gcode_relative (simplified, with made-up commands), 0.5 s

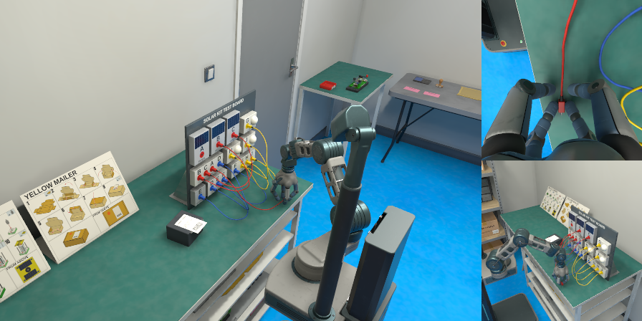R 403 -369 20, 0 2 -100, 64 -77 -2, 31, tips 0 -28 158, 28 0 158, 0 21 159, -22 0 159. Base. Camera -319 1044 1214, 49 -69 -53, -80 -60 4

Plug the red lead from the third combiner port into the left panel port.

G91 G1 X-0.1 Y-0.3 Z0.2 A0.0 B0.0 C0.0 S13.6
M100 (middle) 0.0 -12.6 -5.8
M100 (ring) 13.5 0.0 -6.4
